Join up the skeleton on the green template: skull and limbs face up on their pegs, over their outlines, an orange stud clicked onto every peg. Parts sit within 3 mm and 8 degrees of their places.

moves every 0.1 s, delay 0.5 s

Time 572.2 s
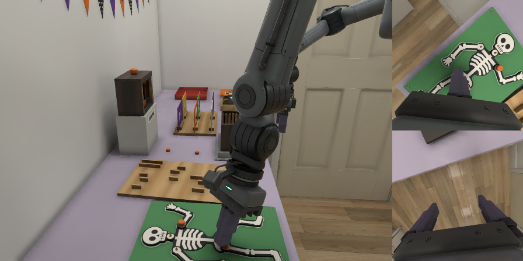C521 R586602524499600499519501598094e639501564 L511597359474595483445500584000e544457368

L501510501
L500504500
L500503500
L499503500
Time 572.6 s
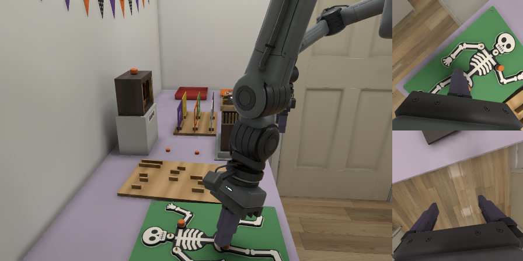C521 R585602523499600499519501598094e639501564 L511598359474595483445500584000e544457368

hold
hold
L500498500
L500493501
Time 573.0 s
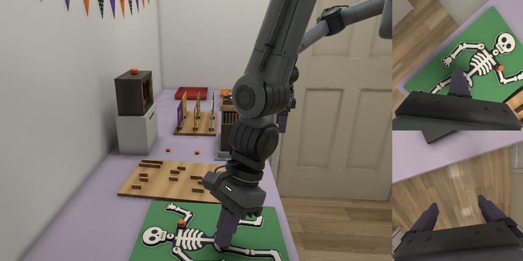C521 R586602524499600499519501598094e639501564 L511598359475595483445500584000e544457368

L498484508500503500500
L497479518500508500528
L494484536500517501500
L493492553500526501500
